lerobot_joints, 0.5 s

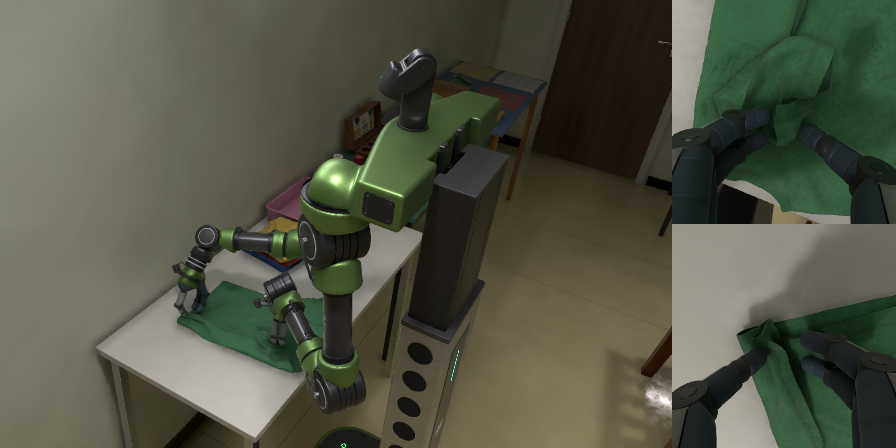R joints -22 32 54 44 -68 107, 617 85 36, 0 11 -99, -10 -99 -11, 28, tips 0 -23 145, 12 22 147, -12 22 147. L joints -33 -19 119 20 -69 143, 326 28 38, 0 7 -100, 38 -92 -6, 26, tips 0 22 146, 12 -21 146, -12 -21 147. Torso joints 649. Base. Camera -393 1144 1328, 38 -74 -55, -86 -50 8
{"right_j1.pos": -21.7, "right_j2.pos": 31.9, "right_j3.pos": 54.0, "right_j4.pos": 44.2, "right_j5.pos": -68.1, "right_j6.pos": 107.2, "right_grip.pos": 22, "right_thumb_x.pos": 0.0, "right_thumb_y.pos": -23.1, "right_thumb_z.pos": 145.4, "right_index_x.pos": 11.5, "right_index_y.pos": 22.1, "right_index_z.pos": 146.6, "right_middle_x.pos": -11.5, "right_middle_y.pos": 22.2, "right_middle_z.pos": 146.6, "left_j1.pos": -33.3, "left_j2.pos": -18.6, "left_j3.pos": 118.5, "left_j4.pos": 19.9, "left_j5.pos": -69.0, "left_j6.pos": 143.0, "left_grip.pos": 21, "left_thumb_x.pos": 0.0, "left_thumb_y.pos": 22.2, "left_thumb_z.pos": 145.6, "left_index_x.pos": 11.5, "left_index_y.pos": -20.9, "left_index_z.pos": 146.5, "left_middle_x.pos": -11.5, "left_middle_y.pos": -21.0, "left_middle_z.pos": 146.7, "t1.pos": 649.5, "forward.pos": 0.0, "left.pos": 0.0, "turn_left.pos": 0.0}

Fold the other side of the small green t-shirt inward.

{"right_j1.pos": -22.7, "right_j2.pos": 32.7, "right_j3.pos": 53.3, "right_j4.pos": 41.3, "right_j5.pos": -68.1, "right_j6.pos": 108.9, "right_grip.pos": 23, "right_thumb_x.pos": 0.0, "right_thumb_y.pos": -23.3, "right_thumb_z.pos": 145.6, "right_index_x.pos": 11.5, "right_index_y.pos": 22.4, "right_index_z.pos": 146.7, "right_middle_x.pos": -11.5, "right_middle_y.pos": 21.8, "right_middle_z.pos": 146.2, "left_j1.pos": -32.7, "left_j2.pos": -18.7, "left_j3.pos": 118.5, "left_j4.pos": 21.3, "left_j5.pos": -68.9, "left_j6.pos": 142.0, "left_grip.pos": 21, "left_thumb_x.pos": 0.0, "left_thumb_y.pos": 22.2, "left_thumb_z.pos": 145.6, "left_index_x.pos": 11.5, "left_index_y.pos": -21.0, "left_index_z.pos": 146.4, "left_middle_x.pos": -11.5, "left_middle_y.pos": -20.7, "left_middle_z.pos": 146.7, "t1.pos": 649.5, "forward.pos": -0.1, "left.pos": 0.0, "turn_left.pos": 0.0}
